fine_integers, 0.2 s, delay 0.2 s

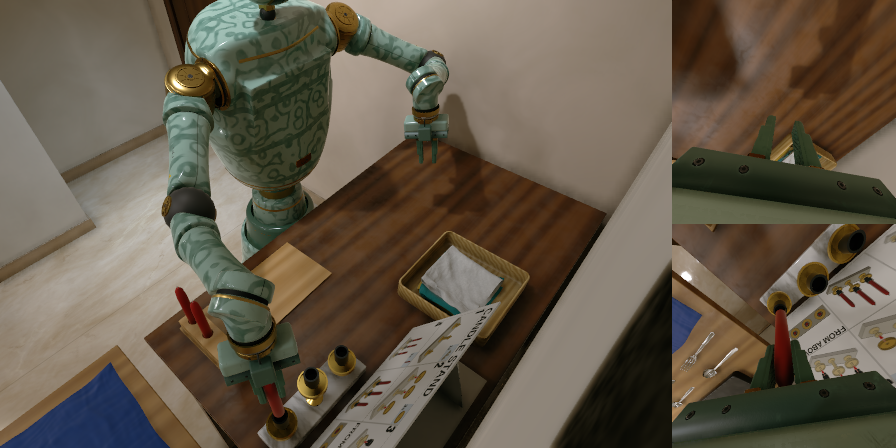R 620 -527 221, 19 -9 -98, 49 87 1, 20. L 438 205 179, 19 1 -98, 87 46 18, 24. Base. Camera 897 -651 897, -48 50 -72, 74 67 -2
62041,-52683,22147,7447,28379,-629,2032,43784,20547,17896,15449,25409,1609,2428,0,0,0

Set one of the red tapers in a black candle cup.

62326,-52972,20614,7449,28379,-642,1739,43789,20546,17887,15449,25410,1609,2428,3,-1,0
